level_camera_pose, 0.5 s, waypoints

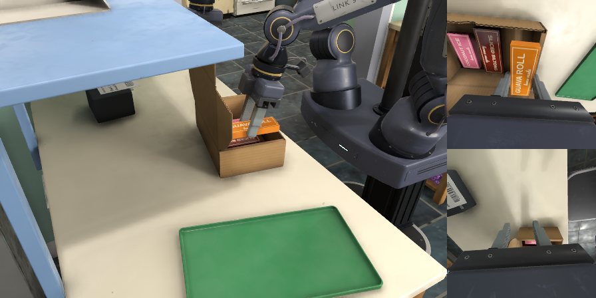R -74 380 995, -10 99 -12, 96 13 26, 44. L 51 433 702, -27 96 -8, 28 0 -96, 41. Base. Camera 542, -1 58 82, 100 1 0
R482595499490599488596513526044 L513608425473596492528500404041 B500500500

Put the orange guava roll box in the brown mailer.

L511611430473596492527500404031
